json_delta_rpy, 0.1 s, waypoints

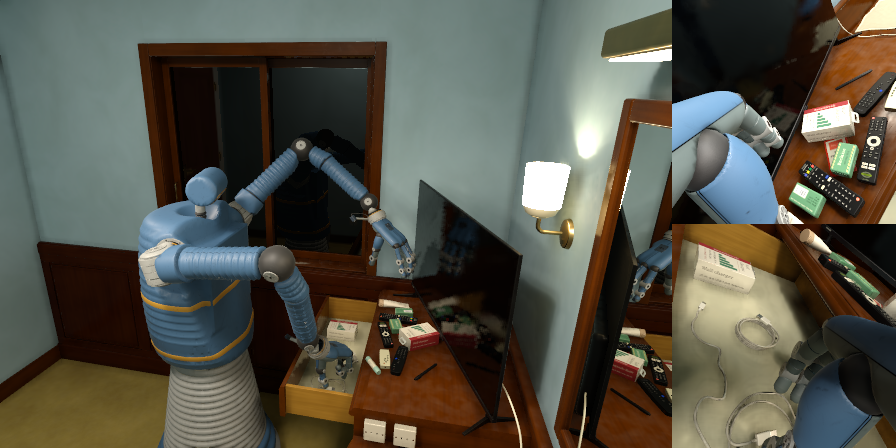R 569 -21 55, 3 6 -100, 56 83 6, 62, tips 27 31 198, 42 119 199, 11 120 199, -18 64 107. L 739 359 404, 0 0 -100, -88 47 0, 154, tips 26 17 196, 37 -167 198, 7 -168 200, -22 -169 194. Camera 878 -1448 1195, -20 93 -31, 98 21 1

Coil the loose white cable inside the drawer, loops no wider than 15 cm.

{"right": {"position": {"x": -7.1, "y": -12.6, "z": 4.4}, "rotation": {"roll": -2.9, "pitch": 2.0, "yaw": -12.1}, "grip": 0.41, "thumb": {"thumb_x": 0.1, "thumb_y": -0.4, "thumb_z": 0.0}, "index": {"index_x": 0.1, "index_y": 0.6, "index_z": 0.3}, "middle": {"middle_x": 0.1, "middle_y": -0.5, "middle_z": 0.2}, "ring": {"ring_x": 0.0, "ring_y": 0.2, "ring_z": 0.4}}, "left": {"position": {"x": 0.1, "y": -0.4, "z": 0.3}, "rotation": {"roll": 0.0, "pitch": 0.0, "yaw": 0.6}, "thumb": {"thumb_x": -0.1, "thumb_y": 0.0, "thumb_z": 0.0}}}
